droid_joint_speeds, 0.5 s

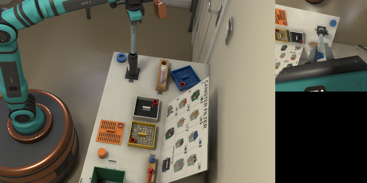R joints 2 3 78 0 98 -2, 678 -25 331, 0 0 -100, 0 100 0, 24. Camera 424 -1009 1294, 16 55 -82, 97 -24 3

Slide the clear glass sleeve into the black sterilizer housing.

[0.00, -0.02, 0.10, 0.00, -0.08, 0.00, 0.85]
